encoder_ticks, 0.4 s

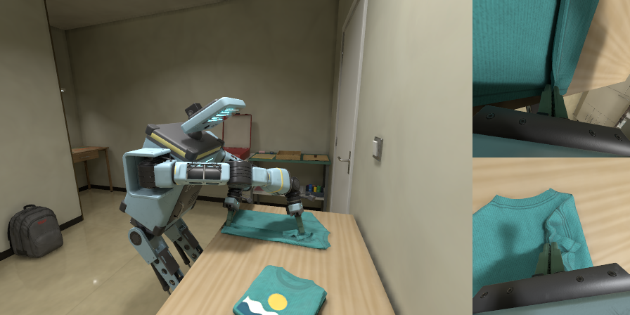R joints 118 -16 -121 46 -93 76 -111, 619 30 812, 29 -30 -91, -10 -95 29, 2. L joints 80 38 -87 138 51 -63 98, 275 6 804, -1 -57 -82, 0 -82 57, 2. Torso joints 389. Base. Camera 630 -933 1346, -31 93 -20, 95 31 -2
3391,1870,676,2575,992,2912,781,2,2960,2480,1062,3621,2626,1328,3158,2,389,0,0,2048

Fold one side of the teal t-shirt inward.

3371,1873,704,2570,951,2926,783,3,2954,2481,1058,3617,2621,1337,3153,2,391,0,0,2048
